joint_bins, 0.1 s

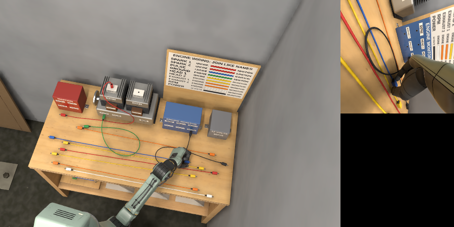R joints 22 8 102 -4 -58 -47, 625 -259 18, 15 -60 -79, 98 21 2, 9, tips 18 36 149, 21 77 150, 8 53 90, -14 49 79. Torso joints 588. Base. Camera 36 -247 1746, 43 8 -90, 30 -95 6

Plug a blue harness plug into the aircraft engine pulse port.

128 128 128 128 128 128 0 128 129 128 128 128 128 128 128 128 128 128 128 128 128 128 128
